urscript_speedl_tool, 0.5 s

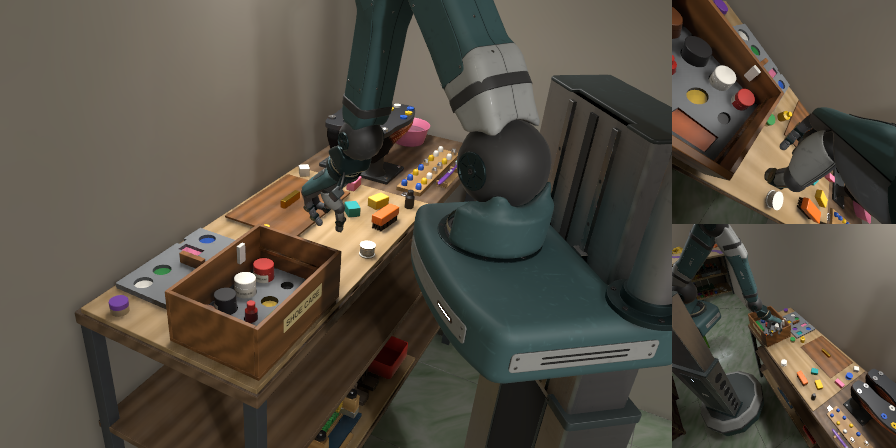R 13 622 1082, 24 96 12, -79 12 60, 21, tips 15 22 124, 15 72 125, 7 43 74. Base. Camera 774, 2 50 87, 100 -4 0

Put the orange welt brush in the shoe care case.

speedl(in_tool([-0.251, 0.041, 0.066, -0.03, -0.38, 0.02]), a=5)
rq_move(199)
set_thumb([0.000, 0.000, 0.000])
set_index([0.000, 0.000, 0.000])
set_middle([0.000, 0.000, 0.000])
set_base([0.000, 0.000, 0.000])
